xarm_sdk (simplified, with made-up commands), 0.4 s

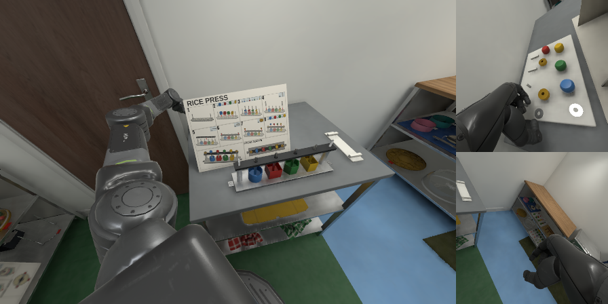R 474 -369 324, 0 0 -100, 100 0 0, 12, tips 14 28 125, 15 66 126, 6 43 74, -10 41 66, -22 39 60. L 408 751 31, 0 0 -100, -100 -3 0, 20, tips 16 -22 107, 17 -72 107, 6 -44 74, -10 -40 66, -22 -40 59. Base. Head 50 41. Camera 96 66 519, 42 58 -70, 76 -64 -8
right.set_servo_cartesian([473.6, -368.7, 323.7, 179.7, -0.1, 90.0])
right.set_gripper_position(102)
right.move_thumb(14.4, 28.0, 124.8)
right.move_index(14.9, 65.9, 125.6)
right.move_middle(6.4, 43.3, 74.3)
right.move_ring(-9.8, 40.6, 66.0)
right.move_little(-21.5, 39.3, 59.8)
left.set_servo_cartesian([407.7, 750.9, 31.1, 179.9, -0.1, -88.3])
left.set_gripper_position(178)
left.move_thumb(16.3, -22.5, 106.8)
left.move_index(16.8, -71.6, 107.3)
left.move_middle(6.1, -43.6, 74.1)
left.move_ring(-9.7, -40.3, 66.2)
left.move_little(-21.6, -39.6, 59.1)
base.move(0.0, 0.0, 0.0)
head.move(50.0, 40.8)

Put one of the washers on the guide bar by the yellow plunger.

right.set_servo_cartesian([473.7, -368.9, 323.6, 179.8, -0.2, 90.0])
right.move_thumb(14.5, 27.9, 124.8)
right.move_index(14.8, 65.7, 125.6)
right.move_middle(6.3, 43.3, 74.1)
right.move_little(-21.0, 39.1, 59.1)
left.set_servo_cartesian([409.0, 750.5, 23.2, 179.9, 0.0, -88.3])
left.set_gripper_position(179)
left.move_thumb(16.2, -22.3, 106.9)
left.move_index(16.5, -71.8, 107.5)
left.move_middle(6.1, -43.6, 74.5)
left.move_ring(-9.8, -40.3, 66.5)
left.move_little(-21.3, -38.9, 59.8)
head.move(49.9, 40.8)
